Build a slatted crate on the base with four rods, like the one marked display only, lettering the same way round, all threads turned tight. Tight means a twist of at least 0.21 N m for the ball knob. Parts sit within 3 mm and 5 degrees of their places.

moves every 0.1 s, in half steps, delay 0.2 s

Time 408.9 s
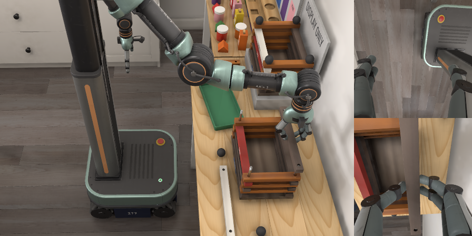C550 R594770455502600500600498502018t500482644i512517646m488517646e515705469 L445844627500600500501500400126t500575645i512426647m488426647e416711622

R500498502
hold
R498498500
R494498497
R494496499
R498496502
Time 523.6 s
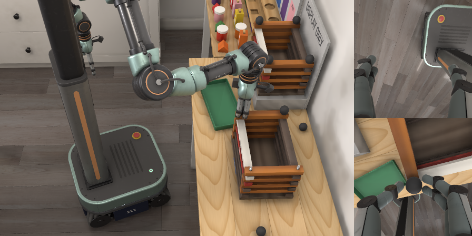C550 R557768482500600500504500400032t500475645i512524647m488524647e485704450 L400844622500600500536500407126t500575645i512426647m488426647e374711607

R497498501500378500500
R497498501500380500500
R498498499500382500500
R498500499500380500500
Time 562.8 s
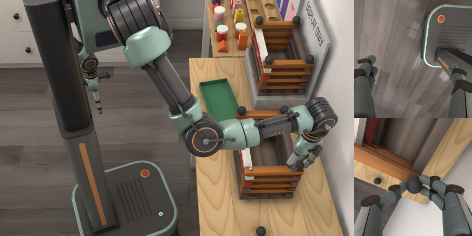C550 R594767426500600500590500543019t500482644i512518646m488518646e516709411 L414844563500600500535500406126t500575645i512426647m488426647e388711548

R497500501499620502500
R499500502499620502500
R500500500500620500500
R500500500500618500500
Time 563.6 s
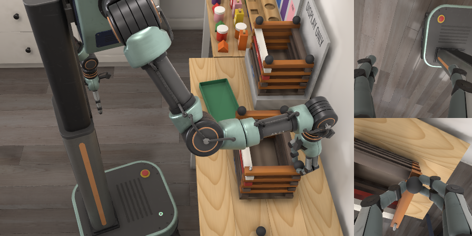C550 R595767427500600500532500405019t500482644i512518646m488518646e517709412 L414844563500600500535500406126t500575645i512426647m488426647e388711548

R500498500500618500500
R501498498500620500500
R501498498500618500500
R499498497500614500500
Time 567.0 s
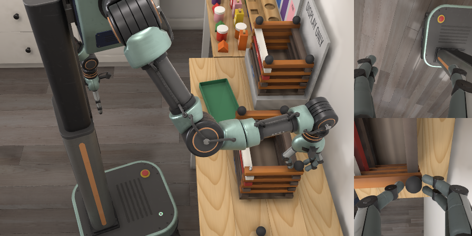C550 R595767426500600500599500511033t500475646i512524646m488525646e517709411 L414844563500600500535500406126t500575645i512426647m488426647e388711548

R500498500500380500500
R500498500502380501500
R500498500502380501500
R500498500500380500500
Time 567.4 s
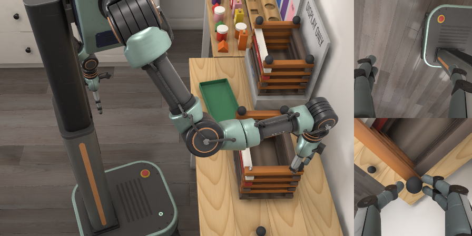C550 R595767426500600500557500582033t500475646i512524646m488525646e517709411 L414844563500600500535500406126t500575645i512426647m488426647e388711548

R500498500500378500500
R499498502500378500500
R499498502501380498500
R499498502501382498500
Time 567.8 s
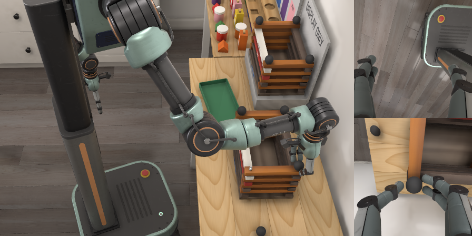C550 R595767426499600500476500597033t500475646i512524646m488525646e517709412 L414844563500600500535500406126t500575645i512426647m488426647e388711548

R500498500500380500500
R499498502500380500500
R499498502500388500500
R497498501500428500500
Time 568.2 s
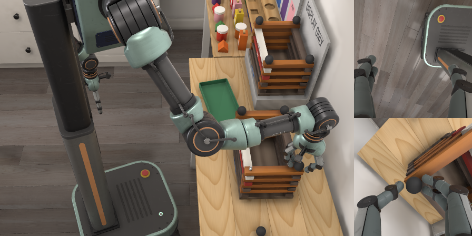C550 R595767426500600500412500547033t500475646i512524646m488525646e517709412 L414844563500600500535500406126t500575645i512426647m488426647e388711548

hold
hold
R497498501500500500500
hold
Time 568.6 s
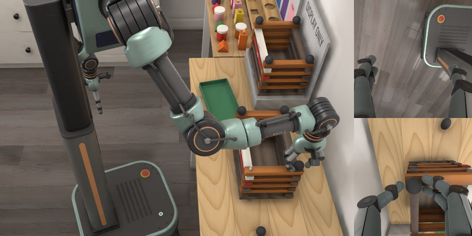C550 R595767426499600500400499495033t500475646i512524646m488525646e517709412 L414844563500600500535500406126t500575645i512426647m488426647e388711548

Rt500505500i500496500m500497500
Ri500490500m500490500
Rt500506500i500495500
Rt500506500i500495500m500496500
Rt500506498i500497499m500497499
R500498500t500517492i500488495m500488495
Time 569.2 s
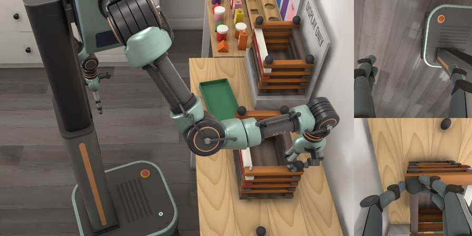C550 R595767426499600500400499495023t500479646i512518647m488519647e517709412 L414844563500600500535500406126t500575645i512426647m488426647e388711548

Rt500525487i500481492m500481492
Rt500520491i500485494m500484494
R497496501501508498500t500520491i500484494m500483494
R497496501501546498500
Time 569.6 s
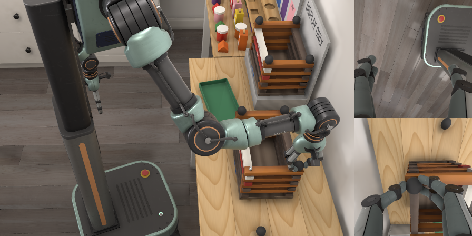C550 R595767426499600500400499495018t500482645i512517646m488518646e517709412 L414844563500600500535500406126t500575645i512426647m488426647e388711548

R497496501498590499500
R497496501498612499500
R497496501500618500500
R497496501501618498500
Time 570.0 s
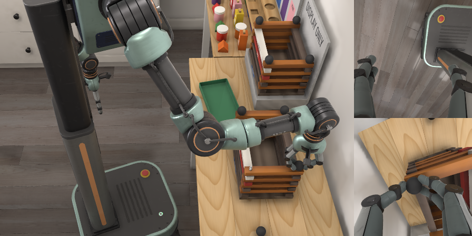C550 R595767426499600500407500537018t500482645i512517646m488518646e517709412 L414844563500600500535500406126t500575645i512426647m488426647e388711548

R497496501500620500500
R497496501498620499500t500521490i500483494m500482493
R499498502498618499500t500521491i500484494m500483493
R499496502500622500500t500521490i500483493m500482493
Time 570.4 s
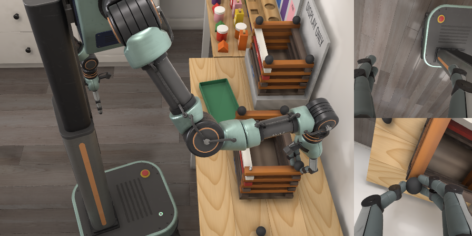C550 R595767426500600500465499593018t500482645i512517646m488518646e517709411 L414844563500600500535500406126t500575645i512426647m488426647e388711548

R497496501500622500500t500524488i500481492m500480492
R497498501500622500500t500527486i500479491m500478491
R497498501500620500500t500524488i500481492m500480492
R499496502500620500500t500520491i500485494m500484494
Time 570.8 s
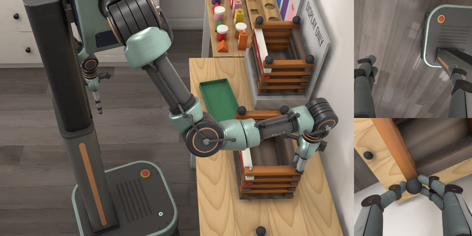C550 R595767426500600500547500588018t500482645i512516646m488518646e517709411 L414844563500600500535500406126t500575645i512426647m488426647e388711548

R499496502499618502500
R499496502499618502500
R499498502500620500500
R497498501498622499500
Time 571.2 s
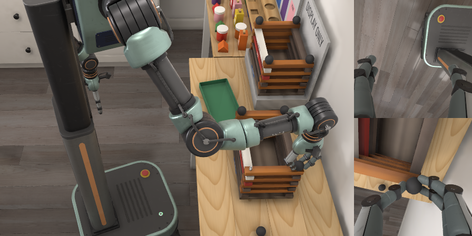C550 R595768426500600500599500514018t500482645i512516646m488518646e517709412 L414844563500600500535500406126t500575645i512426647m488426647e388711548

R498496499500620500500t500522490i500484494m500483493
R500498500500620500500t500521491m500483494
R500498500500618500500t500523489i500483493m500481493
R498496499500618500500t500526487i500481492m500479491
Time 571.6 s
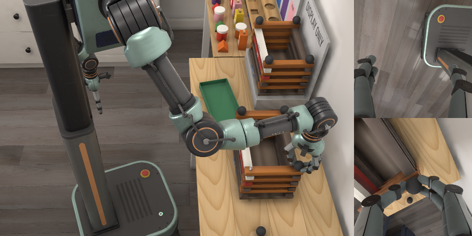C550 R595768427500600500581500442018t500482645i512516646m488518646e516709412 L414844563500600500535500406126t500575645i512426647m488426647e388711548

R498498499500620500500t500525488m500480492
R498498499500620500500t500520491i500485495m500484494
R498496499500620500500t500523489i500483494m500482493
R498498499502622501500i500484494
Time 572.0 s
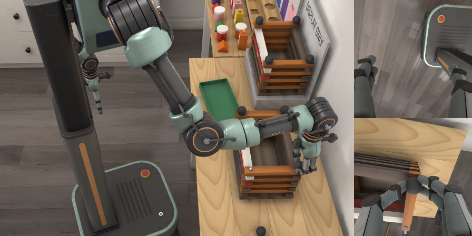C550 R595768427500600500512500401018t500482645i512516646m488517646e517709412 L414844563500600500535500406126t500575645i512426647m488426647e388711548

R498498499502622501500t500521491i500485494m500484494
R498498499500620500500
R497498501500612500500
R497498501500574500500
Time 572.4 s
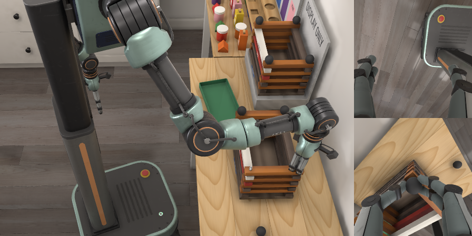C550 R595768426500600500425500433018t500482645i512516646m488518646e517709412 L414844563500600500535500406126t500575645i512426647m488426647e388711548

hold
hold
hold
hold
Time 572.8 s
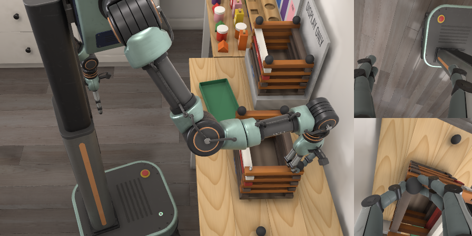C550 R595768426500600500408500461018t500482645i512516646m488518646e517709412 L414844563500600500535500406126t500575645i512426647m488426647e388711548

hold
R498498504
hold
Rt500522490i500484494m500483493
Rt500525488i500482493m500481492
Rt500527486i500480491m500478491
Rt500522490i500484493m500483493
Rt500508497i500494498m500494498
Rt500499500i500501500m500501500
Rt500498500i500502500m500502500
Rt500497500i500503500m500503500
Rt500496500i500504500m500504500
Rt500495500i500506500m500505500
Rt500497500i500506500m500503500
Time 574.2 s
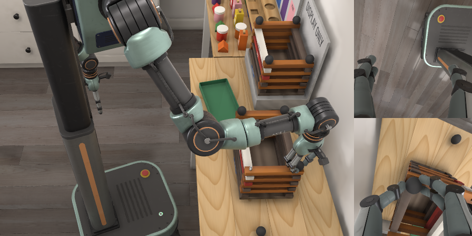C550 R595768427500600500408500461025t500478645i512520646m488521646e517709412 L414844563500600500535500406126t500575645i512426647m488426647e388711548

Ri500504500
Ri500501500
R498498499500494500500
R498498499500454500500i500499500
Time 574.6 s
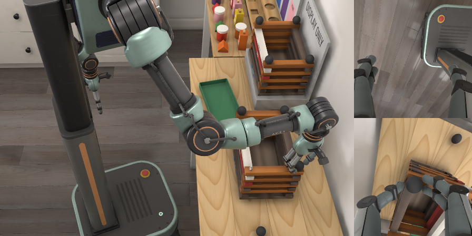C550 R595768427500600500408500461033t500475645i512525646m488524646e517709412 L414844563500600500535500406126t500575645i512426647m488426647e388711548

R497496501500410500500
R497496501500386500500
R497498501500382500500
R497498501500380500500
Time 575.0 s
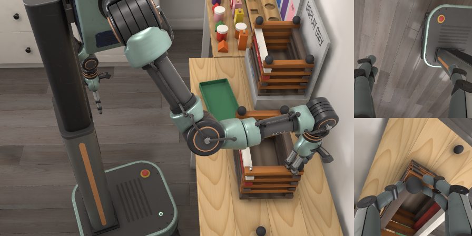C550 R595768427500600500425500434033t500475645i512525646m488524646e517709412 L414844563500600500535500406126t500575645i512426647m488426647e388711548

R496498503501380498500
R497498501501382498500
R496498500500380500500
R496498498500380500500
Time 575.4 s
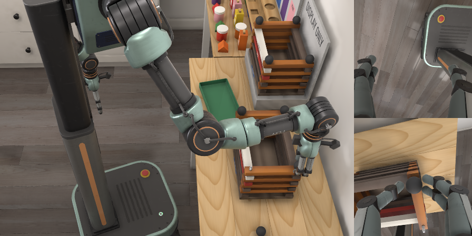C550 R595767427500600500499500400033t500475645i512525646m488524646e517709412 L414844563500600500535500406126t500575645i512426647m488426647e388711548

R497498501500380500500
R498498499500380500500
R498498499500380500500
R498498499500380500500
